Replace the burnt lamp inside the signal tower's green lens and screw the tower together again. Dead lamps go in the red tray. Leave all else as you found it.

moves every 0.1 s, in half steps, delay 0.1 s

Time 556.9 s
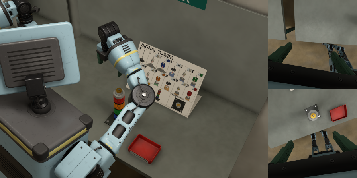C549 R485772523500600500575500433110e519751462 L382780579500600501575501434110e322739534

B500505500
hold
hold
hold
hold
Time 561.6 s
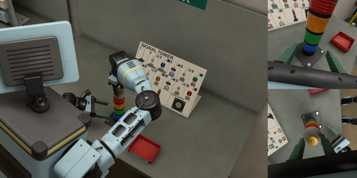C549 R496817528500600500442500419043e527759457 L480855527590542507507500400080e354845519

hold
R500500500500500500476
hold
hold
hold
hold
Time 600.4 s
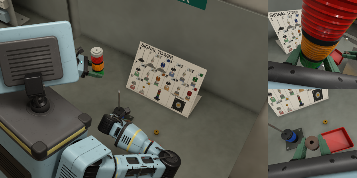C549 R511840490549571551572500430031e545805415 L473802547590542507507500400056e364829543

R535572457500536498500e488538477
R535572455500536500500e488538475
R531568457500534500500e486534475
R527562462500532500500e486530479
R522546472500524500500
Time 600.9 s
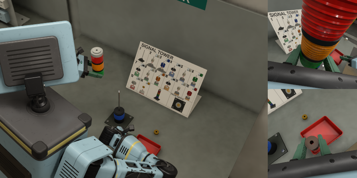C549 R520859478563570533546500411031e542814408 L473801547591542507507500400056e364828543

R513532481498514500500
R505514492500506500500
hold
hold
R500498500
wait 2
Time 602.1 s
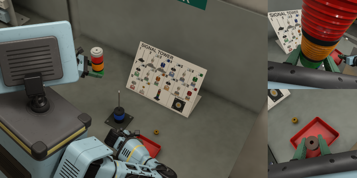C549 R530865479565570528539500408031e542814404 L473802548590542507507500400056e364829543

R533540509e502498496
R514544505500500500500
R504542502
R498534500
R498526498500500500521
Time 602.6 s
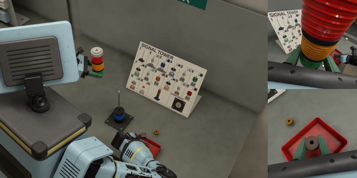C549 R534875480565571528539500408031e541816404 L473802548590542507507500400056e364829543

R500514500
hold
hold
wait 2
R494488496
R485474493
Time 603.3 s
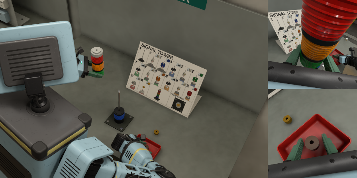C549 R534877480565570528539500408052e541817404 L473802548590542507507500400056e364829543

R477452488e508486501
R473438482500500500508e510482501
R490444475500502500500
R515462467500504500500
R549480456500506500500
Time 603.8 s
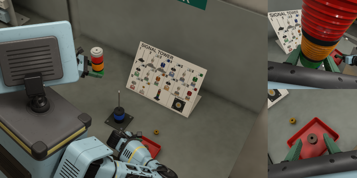C549 R530864475565571528539500408060e544813400 L473802548590542507507500400056e364829543

R576496448500506500500e518456424
R590504443500506500500e515450415
R592504441500506500500e507452415
R592506439498506500500e502456420
R594506441500506500500e496456426
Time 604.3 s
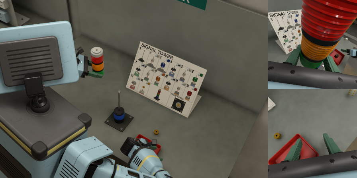C549 R551863461567571524534500406060e546801379 L473802548590542507507500400056e364829543

R594506441500508500500e493458434
R594504441500508500500e492460442
R592506441500506500500 L500500500
R592506441500506500500
R594504441500508500500
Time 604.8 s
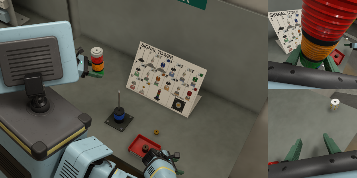C549 R576865444568571519528500404060e544791364 L473802548590542507507500400056e364829543

R592506439500508500500
R588504443500506500500
R576504450500504500500
R557502463500504500500
R534500477
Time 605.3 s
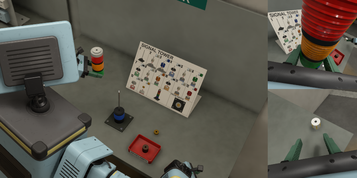C549 R599866429569571515522500402060e542787358 L473802547590542507507500400056e364829543

R517500491
hold
hold
hold
R508506503
R519514507
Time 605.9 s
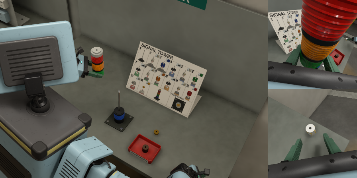C549 R603866427569571515521500402060e542787358 L473802547590542507507500400056e364829543

R533526511
R543536515e515520539
R545536515
R541530511
R531524506
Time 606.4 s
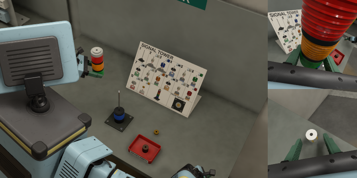C549 R613874431569571515521500402060e545792367 L473802548590542507508500400056e364829543

R522516504
R512508503
hold
hold
R498500500500500500465
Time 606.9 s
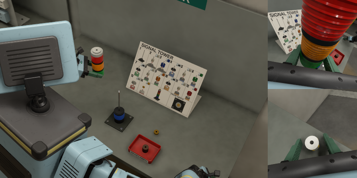C549 R617877431569571515521500402060e545794370 L473802548590542507507500400056e364829543

hold
hold
hold
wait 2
R500498500500500500493
hold
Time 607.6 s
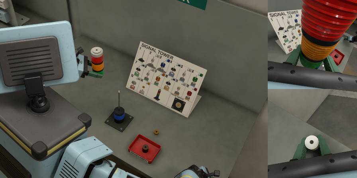C549 R617877431569571515521500402031e545794369 L473802548590542507507500400056e364829543

hold
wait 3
R500488500
R498474500
R489454509500496500500
R473444520500492500500
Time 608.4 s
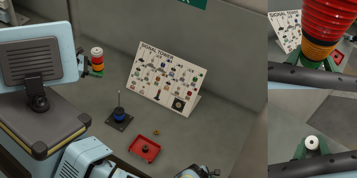C549 R616873432569571515522500402031e545791367 L473802548590542507507500400056e364829543

R451446540500484500500
R432454555500476500500
R423458564500472500500
R419458564500472500500
R419458564500472500500
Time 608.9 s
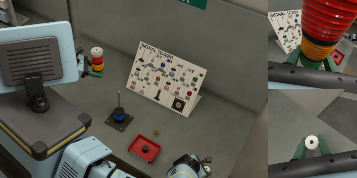C549 R600860445565571528540500408031e544787363 L473802548590542507507500400056e364829543

R419458564502472500500
R419460564502470500500e505490508
R419458564500470500500e507490513
R419458564500472500500e510496519
R417460565500472502500
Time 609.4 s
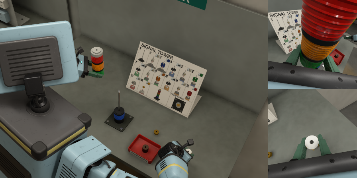C549 R578848462555570545563500422031e546785365 L473802547590542507507500400056e364828543

R417460565500472502500
R419454564500472500500
R417458563500472500500
R417458563500472500500
R417460563500472500500e514494553
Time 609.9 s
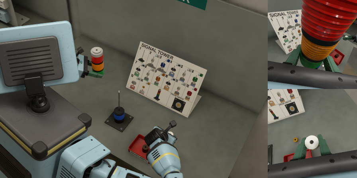C549 R556837480542571557581500441031e549786375 L473802547590542507507500400056e364829543

R417458563500470500500
R419458562500470500500
R417460563500472500500
R417458563502472500500
R416456561500472500500e508486576
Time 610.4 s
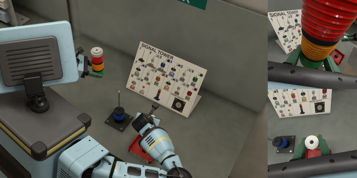C549 R533826497525571566594499465031e552785393 L473802548590542507508500400056e364828543

R416458561500472502500e504480578
R416458561500472500500e498482580
R416456561502472500500e492482581
R416460561500472500500e488480581
R420462558500472500500e484480577
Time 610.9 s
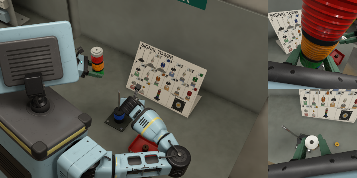C549 R510814514507571570600500490031e551780415 L473802548590542507507500400056e364829543

R428464556500476500500e481480572
R448480552500482502500e483490562
R468492551502490502500e484498549
R485502541502496500500
R494504531
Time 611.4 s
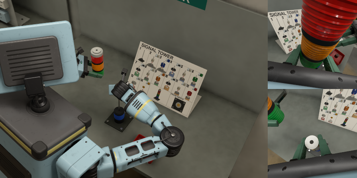C549 R496809528495571571600500507031e547777430 L473802548590542507507500400056e364829543

R499506516500500500500
hold
hold
hold
hold
R498504498
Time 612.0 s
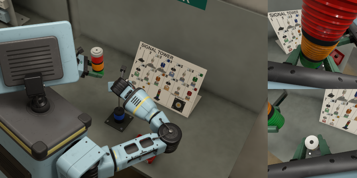C549 R496809531495570571600500507031e546778432 L473802547590542507507500400056e364829543

R498508496
R498512498
R500512498
R500512500
R500512500
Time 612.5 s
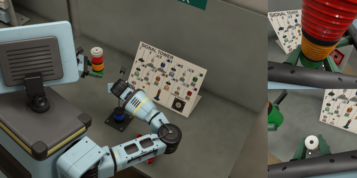C549 R495812531495571571600500507031e546780432 L473802548590542507507500400056e364829543

R500512500
R500510500
hold
hold
hold
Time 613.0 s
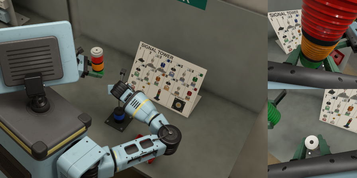C549 R495814531495570571600500507031e546781432 L473802548590542507507500400056e364829543

R500506498
R500514498
R500520500
R500526500
R498538500
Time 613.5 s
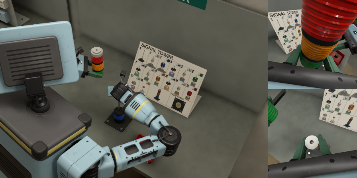C549 R495818531495571571600500507031e546784431 L473802548590542507507500400056e364829543

R500548500
R500554500
R500558500e496528496
R498558500e496526496
R500558500
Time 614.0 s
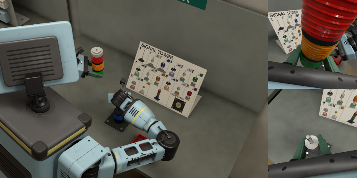C549 R496833531495571571600500507031e544791431 L473802547590542507507500400056e364829543

R500558498
R500558500
R498556500
R498554500
R500544500
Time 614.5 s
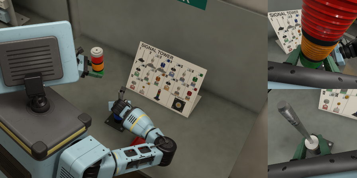C549 R496848531495571571600500507031e542801430 L473802547590542507507500400056e364829543

R500534500
R498526500
R498520498500500500527
Re500498502
R500504500
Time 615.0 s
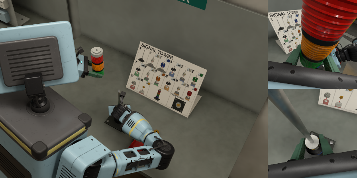C549 R495855531495571571600500507052e541804429 L473802547590542507507500400056e364829543

hold
hold
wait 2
R501496490
R502494476
R504490454 L506500496
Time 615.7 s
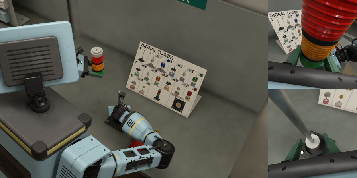C549 R496855530495571571600500507058e542804427 L473802548590542507507500400056e364829543

R507488435 L513500489
R506484425 L525502480
R506478423500498502527 L536504475
R511462429502496502500 L548504468
R513446441502494500500 L555504462
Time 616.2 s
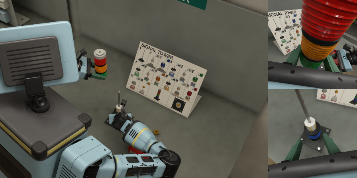C549 R497850512494570571600500508072e548801410 L479803543590542507508500400056e373831543

R515426459504490500500e524440448 L557506459
R516412475506486502500 L557506461
R517404485506484502500 L555506462
R517404489506484502500 L549510464
R519402492506484502500 L538518471
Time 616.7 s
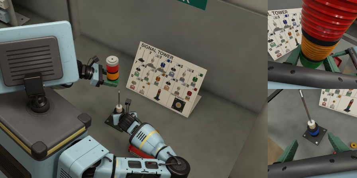C549 R501828503486567573598500519085e552784398 L495804533590542507508500400056e389833538

R517404493506484502500 L525528482
R515412493506486502500 L511534491
R513422493506488502500e500458472 L504538496
R510444495504492502500e499468482 L500540498
R506466498502494502500 L500538500
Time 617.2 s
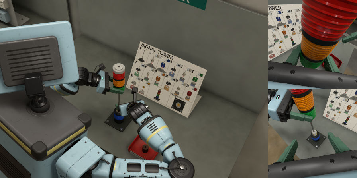C549 R506804500476562575595500531085e553772390 L500813529590542507508500400056e388838534

R502484500 L500528500
L498520500
L498510500
hold
hold
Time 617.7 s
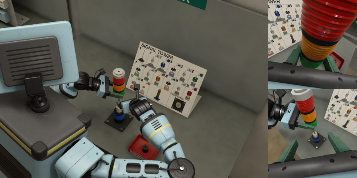C549 R506801500474562574594500533085e553772389 L500819529590542507508500400056e386839532

hold
L500502500
L500504498
L500506498
L500506498
L500508500
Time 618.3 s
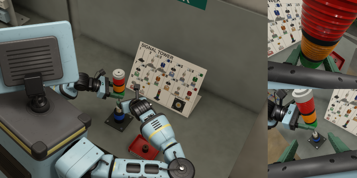C549 R506801500474562574594500533085e553772389 L500820529590542507508500400056e385840531

L500508500
L498506500
L498506500
hold
hold
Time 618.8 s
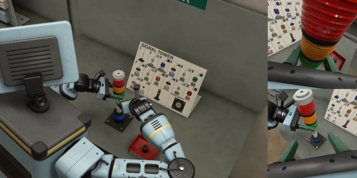C549 R506801500474562574594500533085e553772389 L499822529590542507508500400056e384840531

hold
L500504500
L500508500
L500512500
L500510500
L500508500
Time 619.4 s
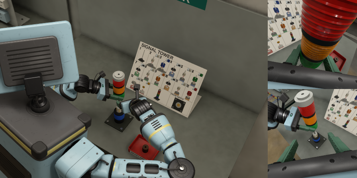C549 R506801500474562574594500533085e553772389 L500824529590542507507500400056e383841530

L500506500
hold
hold
hold
L500504498
L500512498
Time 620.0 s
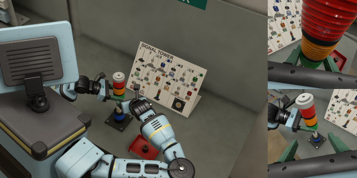C549 R506801500474562574594500533085e553772389 L500825529590542507508500400056e383841530

L500516500
L500516500
L500516500
L498516500
L498516500
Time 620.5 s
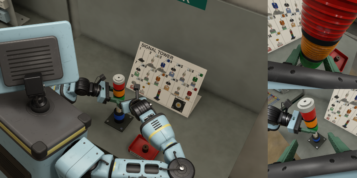C549 R506801500474562574594500533085e553772389 L500830529590542507507500400056e381843528

L500516500
L500512500
L500508500
L500508500
L500506500
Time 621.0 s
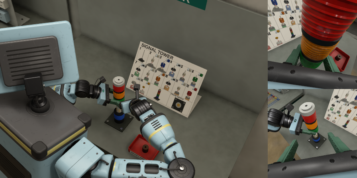C549 R506801500474562574594500533085e553772389 L500833529590542507507500400056e380843527

hold
hold
hold
L498500502
hold
hold
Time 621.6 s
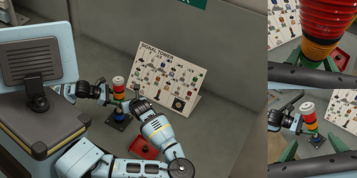C549 R506801500474561574594500533085e553772389 L500834529590542507507500400056e379843527

hold
L500498502
L500496502
L498494502
R500500500 L498494502
L498494502
L498492502
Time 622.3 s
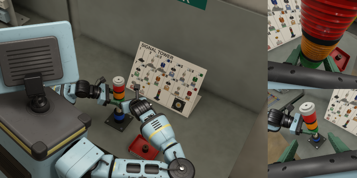C549 R506801500474561574594500533085e553772389 L500833529590542507507500400056e380843527

L500492502
hold
L500496500
L500496498
L500498496
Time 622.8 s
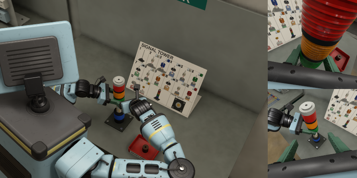C549 R506801500474561574594500533085e553772389 L500832529590542507508500400056e380843528

L500504496
L500508498
L500508498
L500506498
L500504498
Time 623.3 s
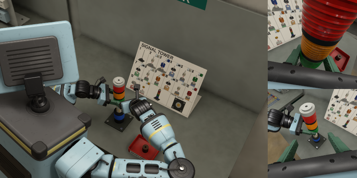C549 R506801500474562574594500533085e553772389 L500834529590542507508500400056e380844527

hold
hold
L500500500
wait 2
L498498502
hold
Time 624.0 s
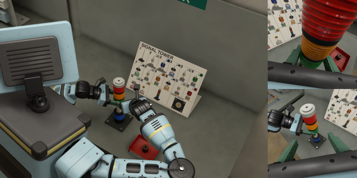C549 R506801500474562574594500533085e553772389 L500834529590542507507500400056e379844527

L500500502
L500504500
L500508500
L500510500
L500510500
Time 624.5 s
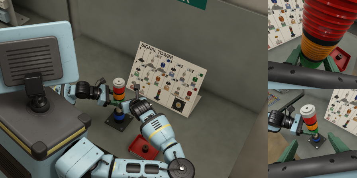C549 R506801500474562574594500533085e553772389 L500836529590542507507500400056e379844526

L498508500
L498506500
L500504500
hold
hold
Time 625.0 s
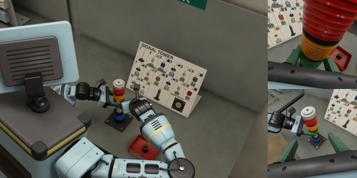C549 R506801500474562574594500533085e553772389 L500838529590542507507500400056e378844526

hold
L500504498
L500510498
L500514500
L500516500
L498518500
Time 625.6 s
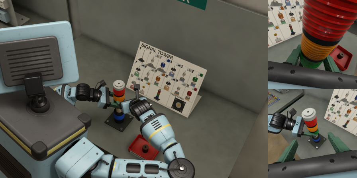C549 R506801500474562574594500533085e553772389 L500840529590542507507500400056e378845525

L498518500
L500516500
L500514500
L500510500
L500510500
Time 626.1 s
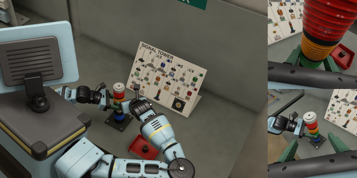C549 R506801500474562574594500533085e553772389 L500845529590542507507500400056e376846524

L500508500
L500506500
hold
hold
hold
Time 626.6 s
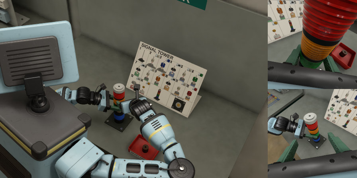C549 R506801500474562574594500533085e553772389 L500846529590542507507500400056e376846524

hold
hold
L500498502
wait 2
L498498502
hold
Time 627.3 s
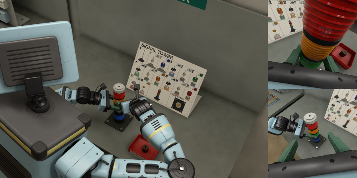C549 R506801500474561574594500533085e553772389 L500846529590542507507500400056e376846524

L500496502
L500494502
L500492502
L500492502
L500492502
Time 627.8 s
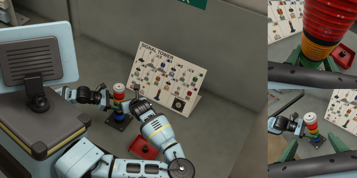C549 R506801500474561574594500533085e553772389 L500845529590542507507500400056e376845524

hold
L498496500
L498498498
L500500496
L500504496
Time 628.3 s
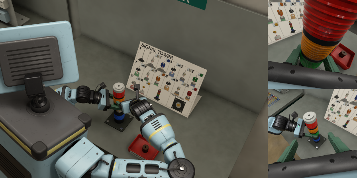C549 R506801500474561574594500533085e553772389 L500844529590542507507500400056e376845524

L500508498
L500510498
L498508498
hold
hold
